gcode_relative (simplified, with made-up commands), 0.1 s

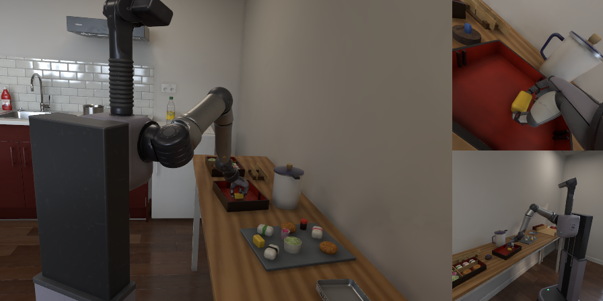R 565 -206 28, 21 16 -96, 61 -79 0, 24, tips 13 14 104, 13 66 105, 6 37 57, -8 35 51. Base. Camera -679 -596 557, 91 34 -25, 36 -93 7

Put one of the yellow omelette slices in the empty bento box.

G91 G1 X0.6 Y0.2 Z0.6 A-1.1 B1.2 C0.0 S9.8
